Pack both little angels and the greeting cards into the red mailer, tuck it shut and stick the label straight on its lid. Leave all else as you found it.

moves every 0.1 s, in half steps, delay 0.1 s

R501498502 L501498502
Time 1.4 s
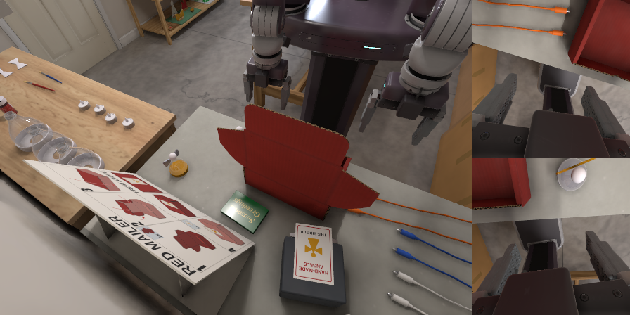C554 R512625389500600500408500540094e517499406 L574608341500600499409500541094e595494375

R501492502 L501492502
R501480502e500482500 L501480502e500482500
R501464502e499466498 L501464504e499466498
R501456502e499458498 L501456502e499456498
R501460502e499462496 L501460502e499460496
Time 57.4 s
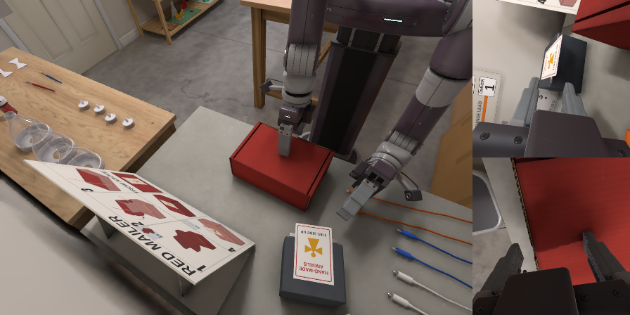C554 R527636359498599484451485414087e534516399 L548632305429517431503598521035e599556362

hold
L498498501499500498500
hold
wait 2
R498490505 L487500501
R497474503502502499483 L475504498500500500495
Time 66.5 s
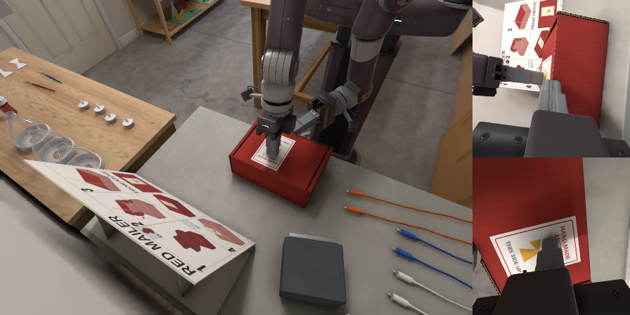C554 R514633350495598480447481417000e528519399 L528633369415514450513599506000e575557397

R528512551
R528512551
R527512549
R524514542
R518512533
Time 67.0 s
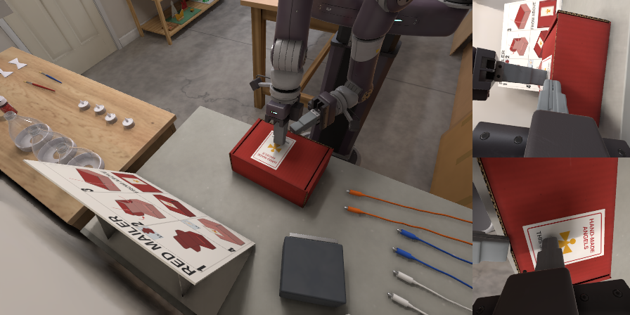C554 R519634360495598479447480417000e530514401 L529633369415514450513599506000e575557397

R513512525
R510512519
hold
hold
R509510516
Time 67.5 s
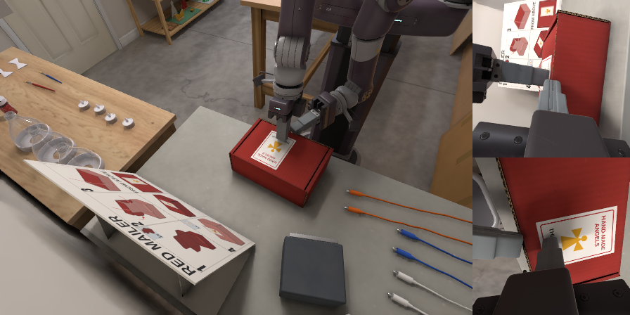C554 R521634363495598480447480417000e531514401 L529633369415514450513599506000e575556397

R510508519
R514508522
R514510522
R511506517
R507500512506502498510
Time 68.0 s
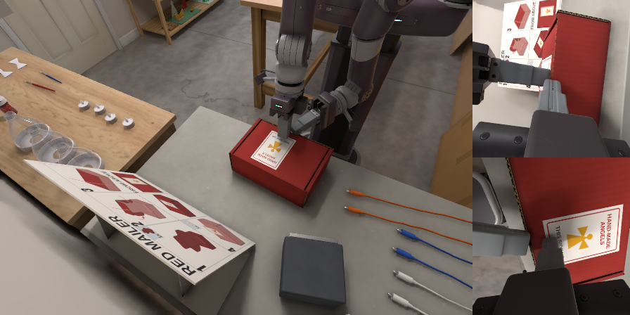C554 R522634365495598480447480417000e532513402 L529633369415514450513599506000e575556397

R505484507504500498506
R500466504502500499505 L497500497
R482442508 L505494507
R464434522502500499522 L518486512500500500514
R446440536 L539478501500500500500
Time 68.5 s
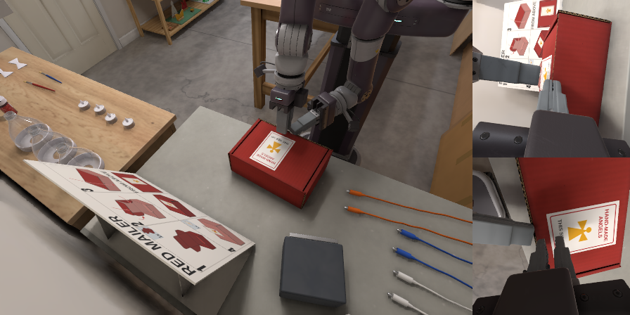C554 R521627366496598481447482417013e532507405 L528632369415514449513599506000e575556397

R431454549500500500517 L559472481500500500530
R423460554 L571472463
R423462554500500500516 L577474452501500502518
R426462555 L578476448
R428464555503500501508 L578476448498500501515
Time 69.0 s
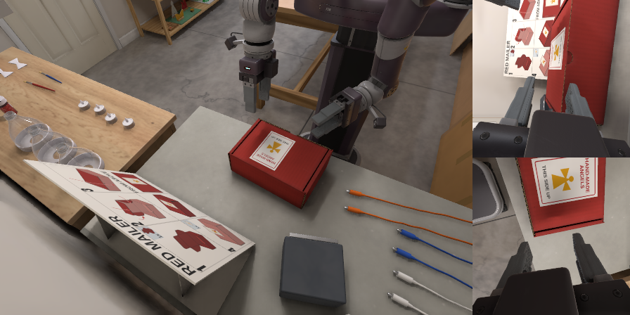C554 R503614378497598481447482417062e522496419 L544626363415515450514599507050e585550385

R441470545 L573476452498500501500
R458478533 L566480457501500502505
R479488517 L550486468
R494496507 L531490480498500501500
R499500503 L516494491
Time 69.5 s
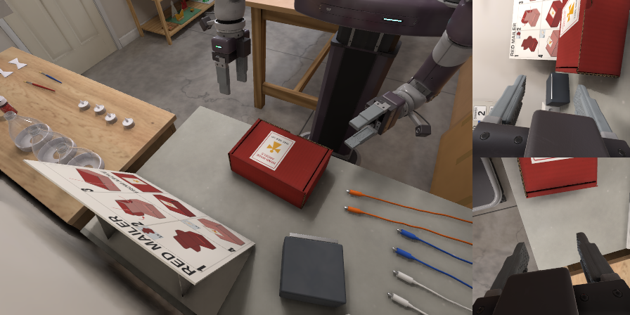C554 R490607387497598482447483417070e516492428 L562621351415515450513599507070e607545369

hold
hold
hold
L501500502
hold
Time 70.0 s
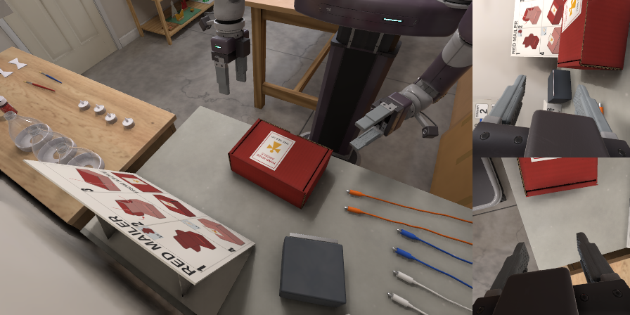C554 R489608387497598482447483417070e516492428 L563620350415514449513599506070e609545368

R503498501
hold
R503498501
hold
hold
hold
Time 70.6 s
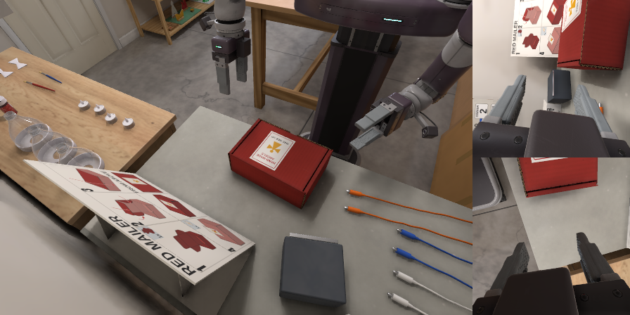C554 R490607387496598482447483417070e516492427 L563620349415514449513599506070e609545368

hold
hold
hold
hold
hold
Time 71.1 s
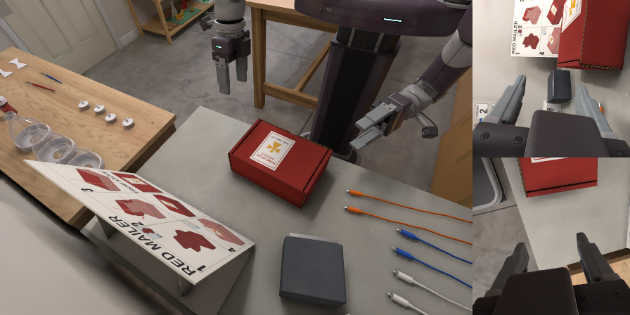C554 R490607387496598482447483417070e516492427 L563620349415514449513599506070e609545368

done
